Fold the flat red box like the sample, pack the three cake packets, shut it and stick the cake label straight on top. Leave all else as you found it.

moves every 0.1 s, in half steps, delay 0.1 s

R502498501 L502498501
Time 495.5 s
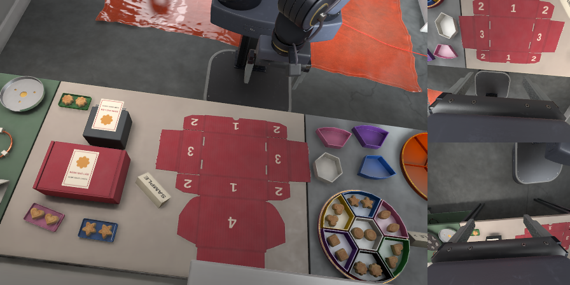C564 R456637429500600500599500489110e496547489 L545644362500600500401500511110e602566412

B505497504
B516491515
B530483527
B539479535
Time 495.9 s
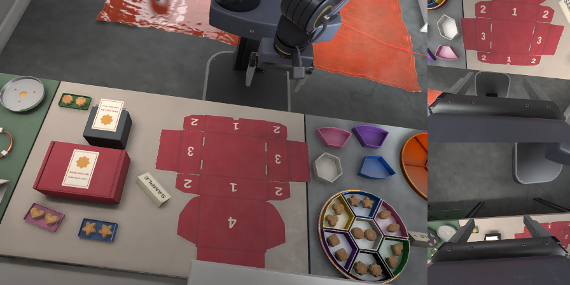C564 R454636419500600500600500493110e491547479 L546643355500600500400500507110e601566407

B541478536
B532482529
B518489517
hold
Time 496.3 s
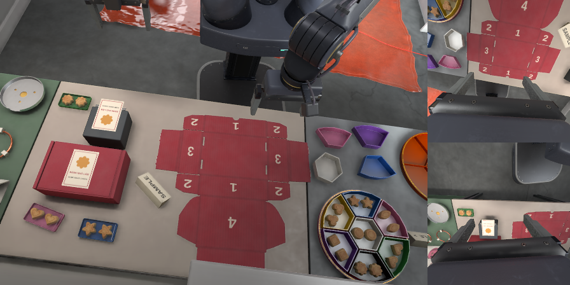C564 R451637395500600501600500502110e483547460 L548644339500600500400500498110e599566397

hold
hold
hold
hold
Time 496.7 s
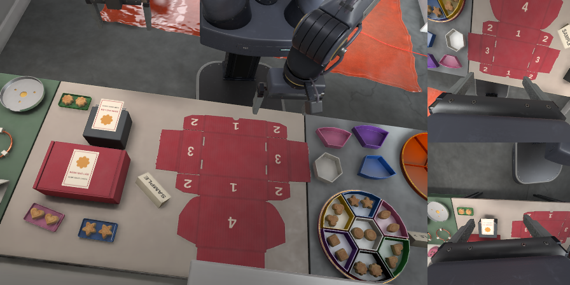C564 R451637396500600500600500502110e483547460 L548643340500600500400500498110e599566397

hold
hold
R503500503 L502500501
R502508501e498510499 L502510501e498512499
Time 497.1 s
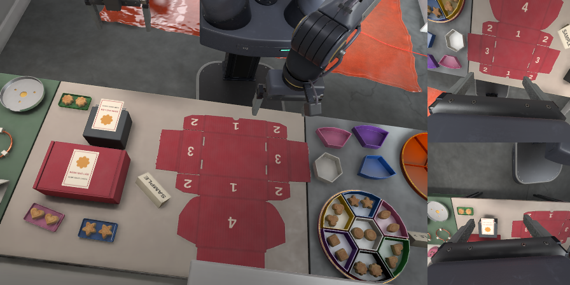C564 R451637396500600500600500502110e483547460 L548644340500600500400500498110e599566397

R502524501e498528499 L502526501e500528500
R502540501e498540499 L503540503e500540500
R502548501e498544496 L503546503e500544497
R502548501e498542496 L502546501e500544497
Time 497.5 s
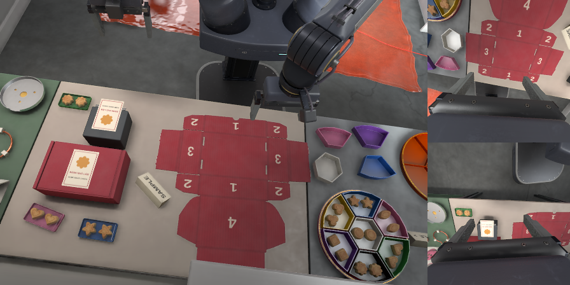C564 R451645395500600500600500502110e483554459 L548652340500600500400500498110e599573397

R503540503e500542500 L502540501e498542499
R503524503e503538505 L502526501e500538503
hold
hold
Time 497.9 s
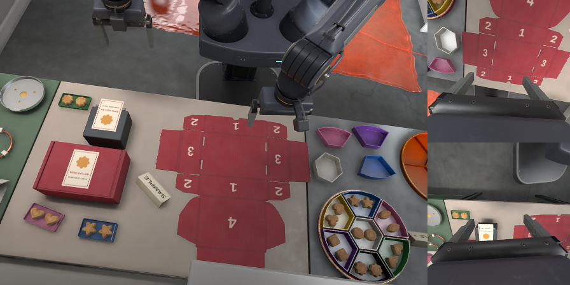C564 R451651396500600500600500502110e483561460 L548658340500600500400500498110e599581397

hold
hold
hold
E504500
E524503
